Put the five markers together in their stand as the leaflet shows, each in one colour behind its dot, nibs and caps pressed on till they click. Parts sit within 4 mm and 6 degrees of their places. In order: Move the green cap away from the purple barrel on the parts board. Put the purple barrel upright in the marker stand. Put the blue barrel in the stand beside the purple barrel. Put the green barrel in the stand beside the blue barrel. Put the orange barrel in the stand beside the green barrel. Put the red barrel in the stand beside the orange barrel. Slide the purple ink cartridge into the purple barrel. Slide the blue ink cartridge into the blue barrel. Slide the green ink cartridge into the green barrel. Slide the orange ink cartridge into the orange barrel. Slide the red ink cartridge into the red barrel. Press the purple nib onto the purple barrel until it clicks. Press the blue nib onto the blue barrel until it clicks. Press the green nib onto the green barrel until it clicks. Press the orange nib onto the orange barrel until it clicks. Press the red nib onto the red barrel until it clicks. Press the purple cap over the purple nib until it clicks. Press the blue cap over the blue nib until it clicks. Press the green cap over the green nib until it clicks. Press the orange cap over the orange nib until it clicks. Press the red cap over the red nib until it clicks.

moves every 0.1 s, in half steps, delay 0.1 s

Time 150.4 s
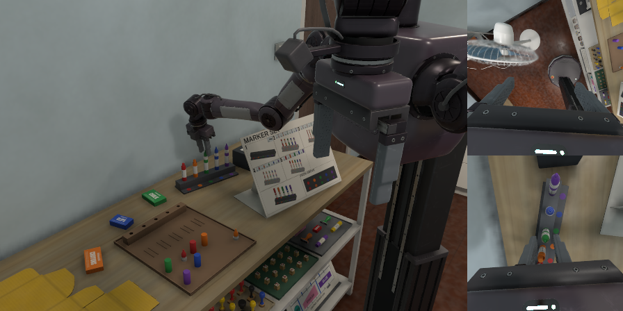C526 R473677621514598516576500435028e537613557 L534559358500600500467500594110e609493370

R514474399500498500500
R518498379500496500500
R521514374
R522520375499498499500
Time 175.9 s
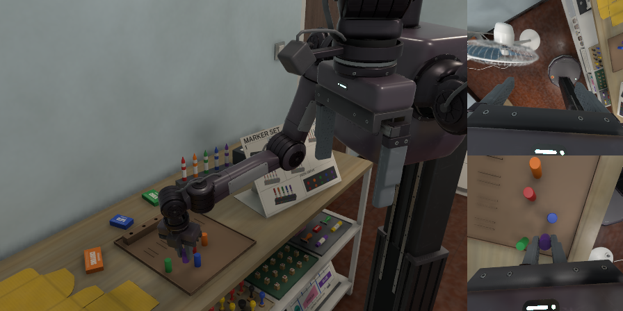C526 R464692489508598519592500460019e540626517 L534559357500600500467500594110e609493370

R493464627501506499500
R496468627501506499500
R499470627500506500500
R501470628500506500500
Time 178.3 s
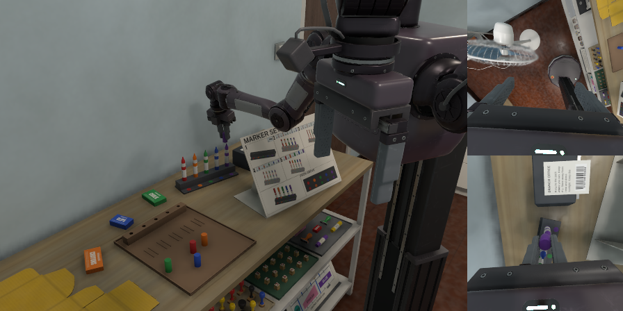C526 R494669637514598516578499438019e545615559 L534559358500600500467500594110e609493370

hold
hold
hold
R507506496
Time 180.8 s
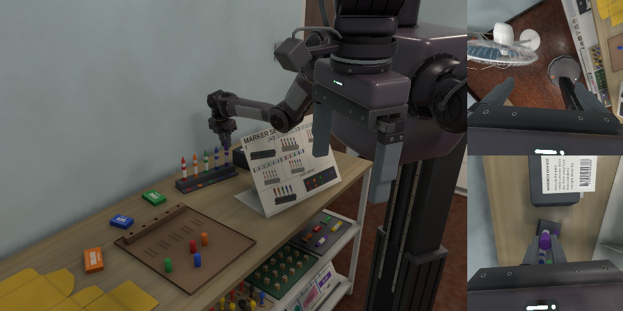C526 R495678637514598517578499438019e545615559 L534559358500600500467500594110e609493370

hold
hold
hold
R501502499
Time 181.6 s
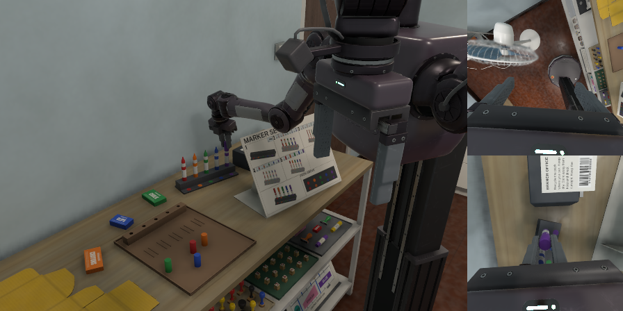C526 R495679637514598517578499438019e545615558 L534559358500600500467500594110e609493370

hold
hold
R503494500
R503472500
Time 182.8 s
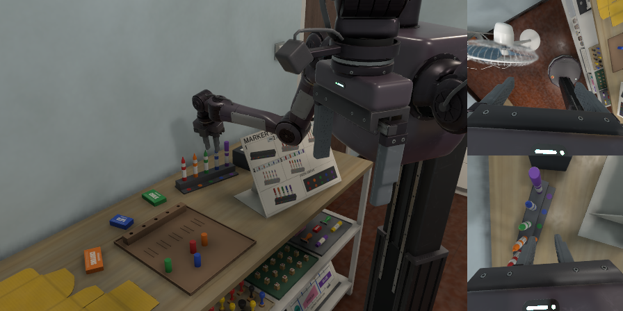C526 R479670603511598519587500451033e550623546 L534559357500600500467500594110e609493370

R464514379499484501500
R469514378497484500500
R471516375499484499500
R476516374500484500500
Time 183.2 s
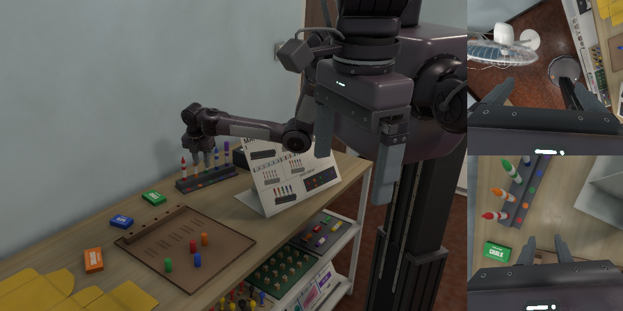C526 R471674576508598519593500462033e553626540 L534559357500600500467500594110e609493370

R481516377499482501500
R486518376497482503500
R490520375499484501500
R497520374497484500500
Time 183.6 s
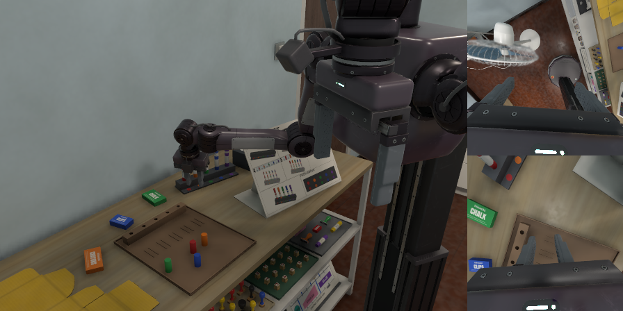C526 R467677552505598520596500473033e554627537 L534559357500600500467500594110e609493370

R500520374497484500500
R504522376499484501500
R508524377499484501500
R514526378499484501500
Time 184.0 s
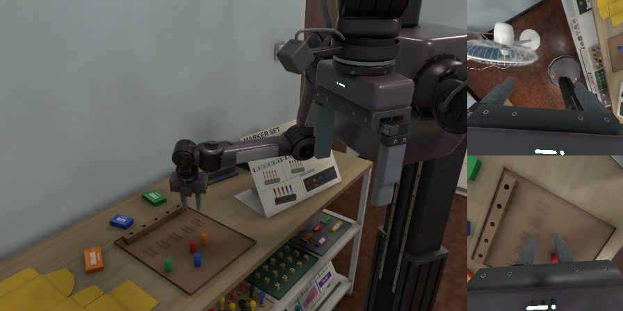C526 R468682524503598520599500485033e554627533 L534559357500600500467500594110e609493370

R517528378499484501500
R519532384497486500500
R521534398497488500500
R515536430499490501500
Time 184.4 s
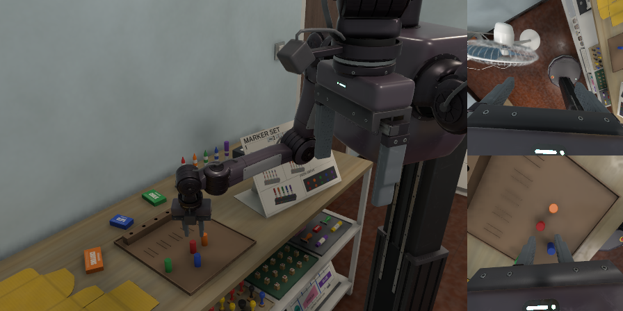C526 R472690495500598519600500498033e550628526 L534559357500600500467500594110e609493370

R509536465
R505522488
R503506500499500499500
hold
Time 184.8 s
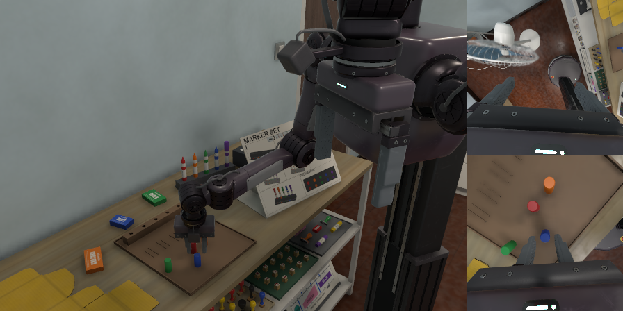C526 R473695489500598519600500500033e550628523 L534559357500600500467500594110e609493370

hold
R501500501
hold
R501506501
R501520504499498501500
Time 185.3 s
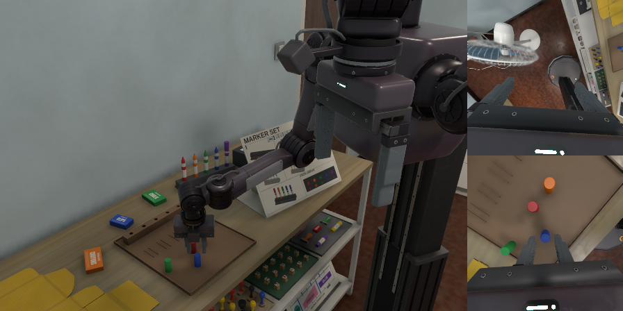C526 R473696490500598519600500500033e550628523 L534559357500600500467500594110e609493370

R501532504
R501536501e496500493
R501530501
R503520503
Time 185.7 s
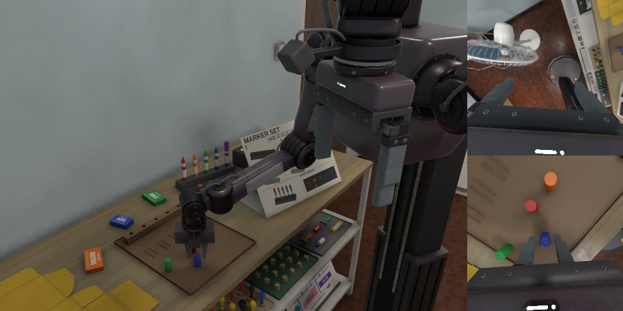C526 R473702490500598519600500501033e550628522 L534559357500600500467500594110e609493370

R501510501500500500467
R501504501
hold
hold
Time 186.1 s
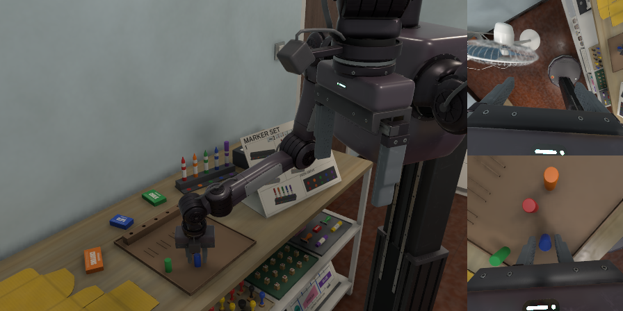C526 R473705490500598519600500501033e550628521 L534559357500600500467500594110e609493370

hold
hold
R500486503
R501464504
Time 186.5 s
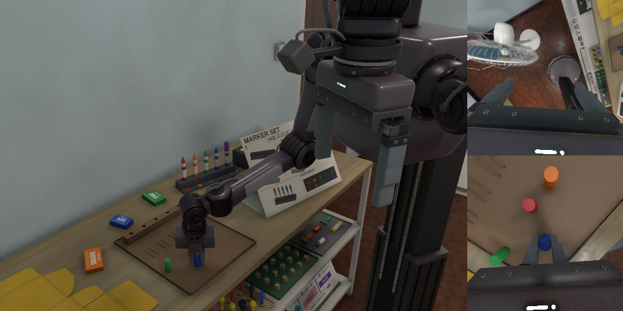C526 R473705490500598519600500501019e550628521 L534559357500600500467500594110e609493370

R501444526500504500500
R502430560500510500500
R501430591500514500500
R501440612500516500500
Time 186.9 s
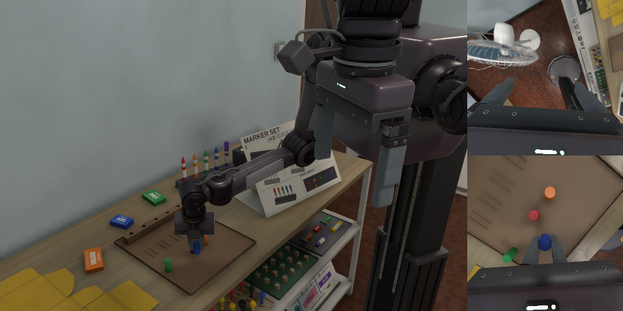C526 R472694496500598519600501497019e553628526 L534559357500600500467500594110e609493370

R502452625499520499500
R503458626500520497500
R503464626501520499500
R504468628503520500500
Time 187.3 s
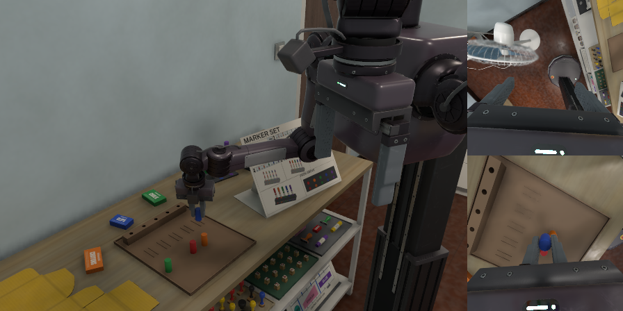C526 R473682522503598518599500483019e559628533 L534559357500600500467500594110e609493370

R507470628501520499500
R508472629500520500500
R511476630501520501500
R513478628503520500500
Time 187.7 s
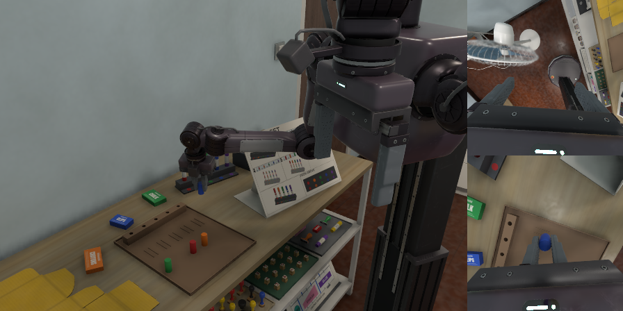C526 R474675550506598517595500468019e560628536 L534559357500600500467500594110e609493370

R513478628501520499500
R513478628500522500500
R514480630500522500500
R517482630501520501500
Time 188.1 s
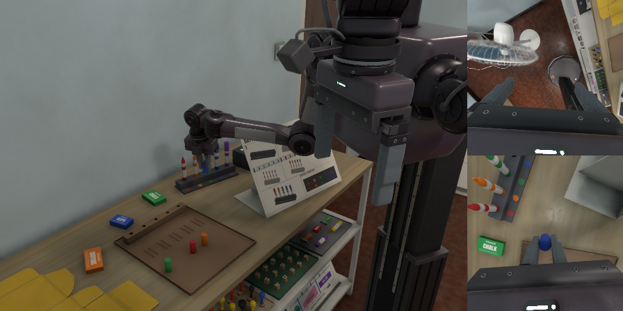C526 R477670582509598516588500452019e554625541 L534559357500600500467500594110e609493370

R520484630501520501500
R521486629501520499500
R521488626501520499500
R522490620503518500500
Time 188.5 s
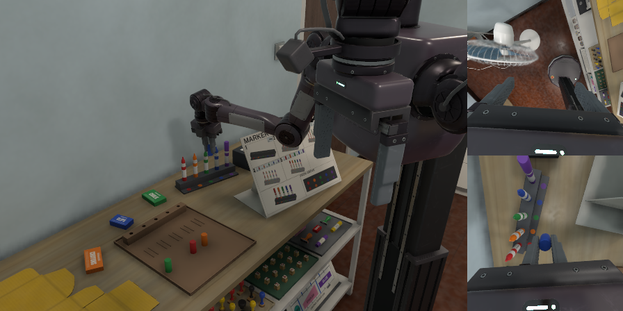C526 R480668607511598514580499440019e547622548 L534559357500600500467500594110e609493370

R520498597501514501500
R514510563501510501500
R508514530503506500500
R504506510
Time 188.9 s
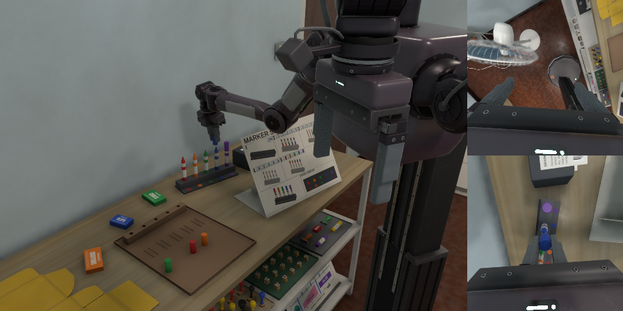C526 R483668628512598512573499431019e540614557 L534559358500600500467500594110e609493370

hold
hold
hold
R504504496
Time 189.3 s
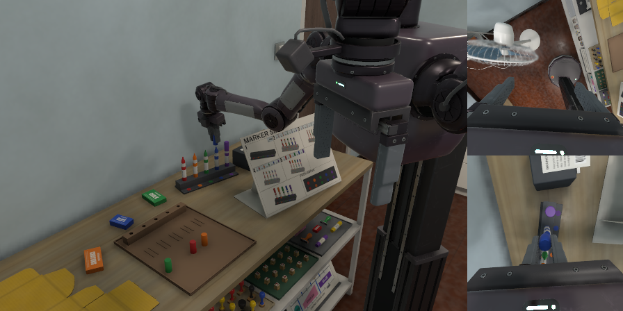C526 R484669630513598514572500431019e539614558 L534559357500600500467500594110e609493370

R506510495
R505518493
R504524496
R503526497
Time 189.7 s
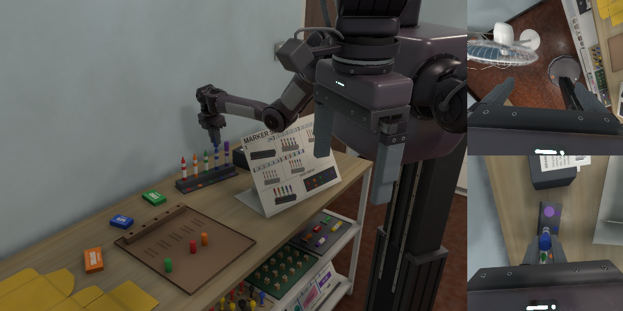C526 R484672629513598513572500431019e540614557 L534559358500600500467500594110e609493370

R501526499
R501522499
R501516499
R503512500
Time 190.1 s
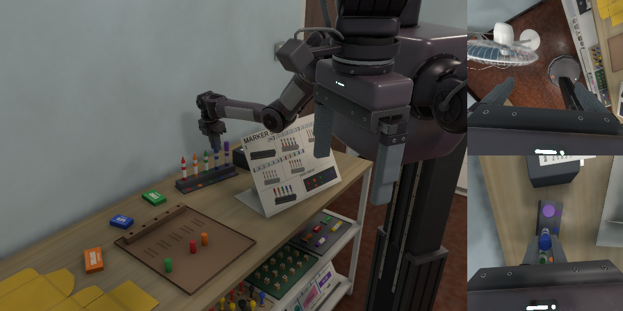C526 R484678629513598513572500431019e538614556 L534559358500600500467500594110e609493370

R504510499
R504514496
R503516497
R504518499
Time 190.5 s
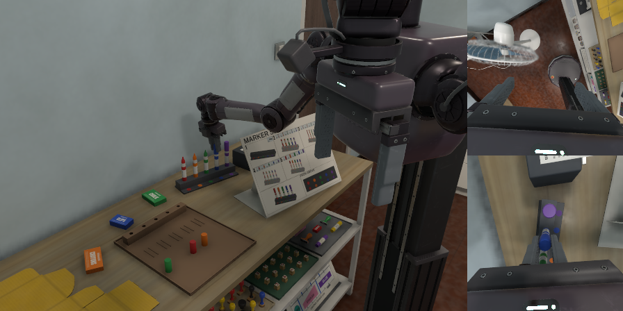C526 R484679629512598514572501431019e538614556 L535559357500600500467500594110e609493370

R504520499
hold
hold
R503494500
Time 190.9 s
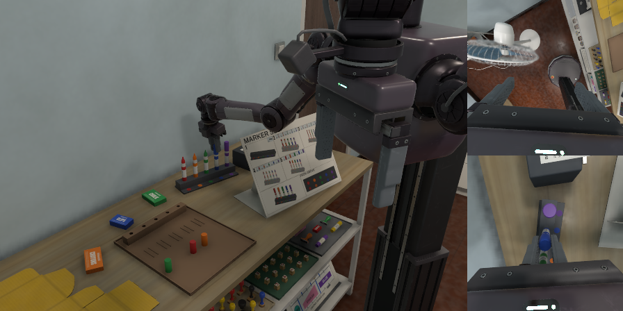C526 R484680629513598514572501431019e537613557 L535559357500600500467500594110e609493370

R504488499
R503488500
hold
hold
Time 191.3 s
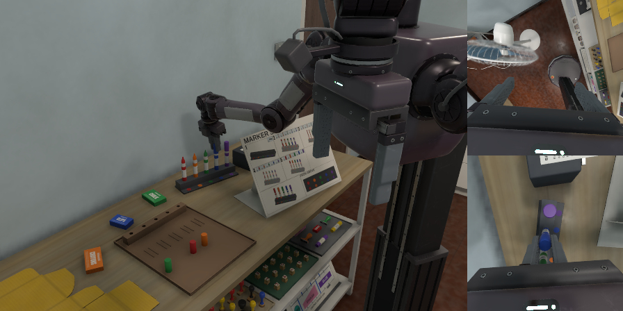C526 R484678629513598513572500431019e538614556 L534559358500600500467500594110e609493370

hold
hold
hold
R501504499
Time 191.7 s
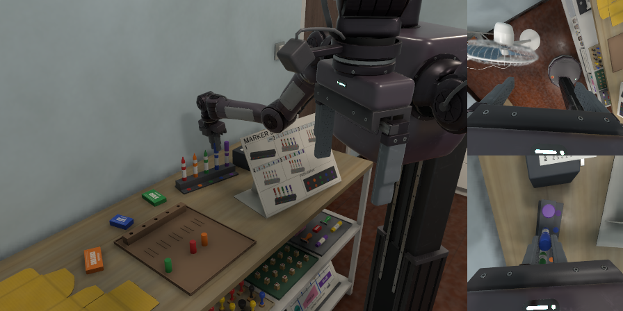C526 R484678629513598514572500431019e538614556 L534559357500600500467500594110e609493370

R501508499500500500513
R503506497
hold
hold
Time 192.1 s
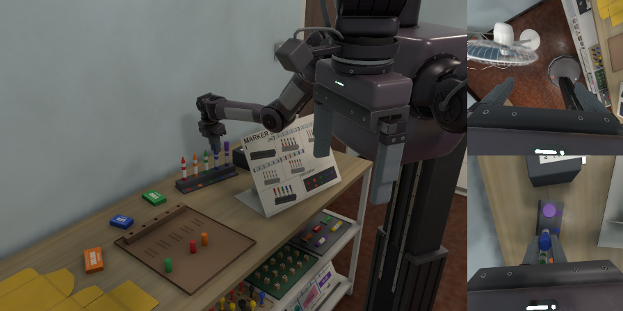C526 R484679629513598514572500431019e538614556 L534559358500600500467500594110e609493370

hold
R503498500
R503494500
R503472500
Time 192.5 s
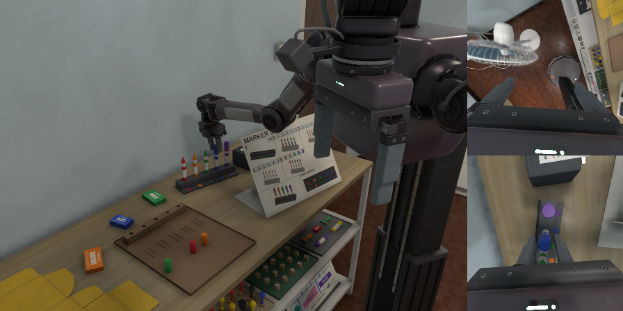C526 R484679629513598514572500431032e538614556 L534559358500600500467500594110e609493370

R502452493
R494450460500494500500
R484460423500488500500
R479480395500486500500
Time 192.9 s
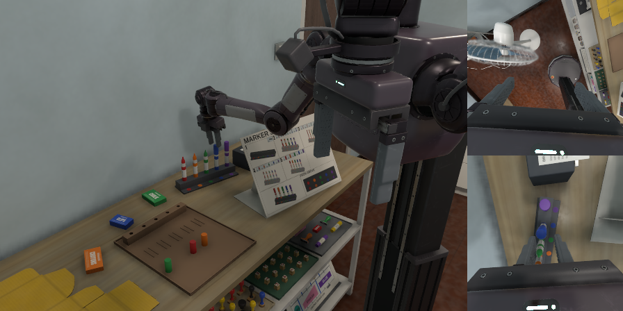C526 R483671623512598514574500433032e541616555 L534559358500600500467500594110e609493370

R475498382500484500500
R473510377500482500500
R473514377499482499500
R474514378499482499500
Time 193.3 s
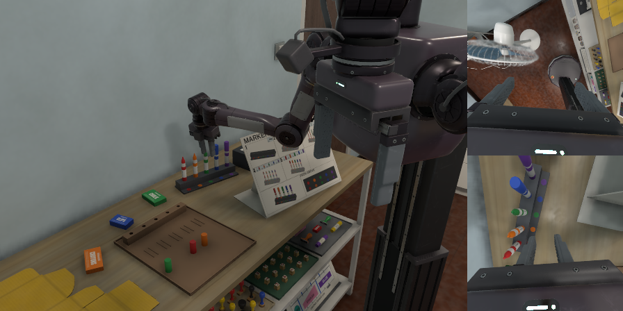C526 R476671595510598516583500444032e549623545 L534559357500600500467500594110e609493370

R474514378500482500500
R476516377500482500500
R476518377500482500500
R474518378499482501500
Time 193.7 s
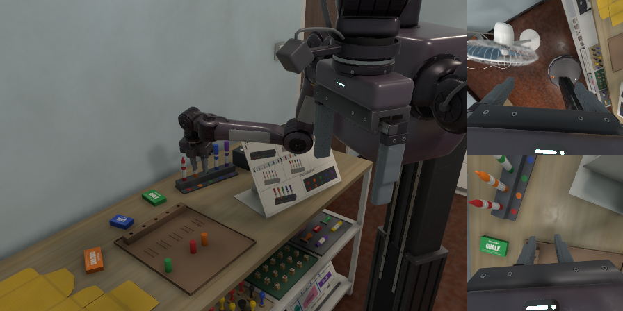C526 R470675567509598518590500457032e553626540 L534559357500600500467500594110e609493370

R474516381499482501500
R475518380500482500500
R475520380500484500500
R474520381499484501500
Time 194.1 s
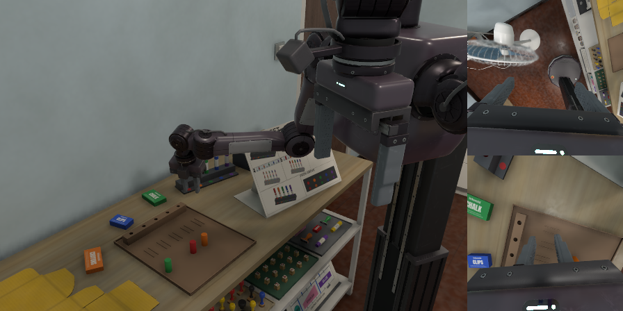C526 R464679541506598520595500469032e550626535 L534559357500600500467500594110e609493370

R475520382499482499500
R477520381499482499500
R475522380499482501500
R474524381499482501500
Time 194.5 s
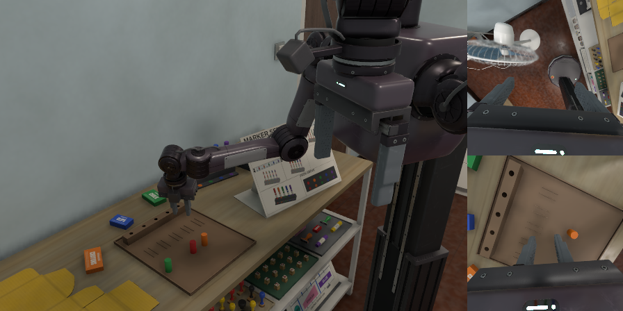C526 R458684514504598520598500482032e542626527 L534559357500600500467500594110e609493370

R477526384500484500500
R478526388500484500500
R480528400499484501500
R487532431499490501500
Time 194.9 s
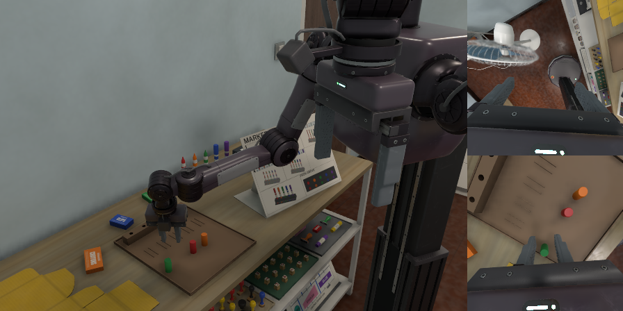C526 R453691489502598521600499495032e533622514 L534559357500600500467500594110e609493370

R495532464499494501500
R499518487
hold
hold
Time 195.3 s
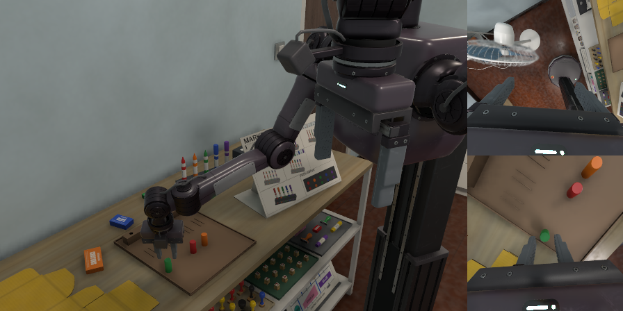C526 R452695484501598521600500497032e531621509 L534559357500600500467500594110e609493370

hold
hold
hold
R501500504
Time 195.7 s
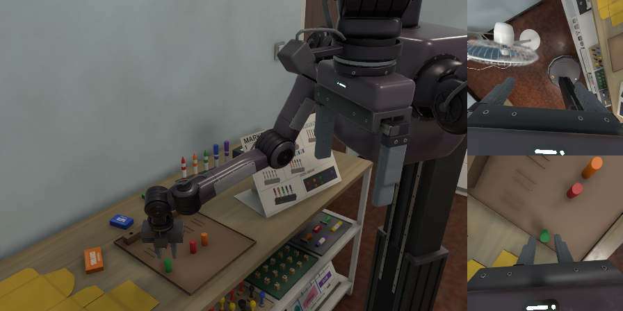C526 R452695484501598520600500497032e531621509 L534559357500600500467500594110e609493370

R501500507
hold
hold
hold
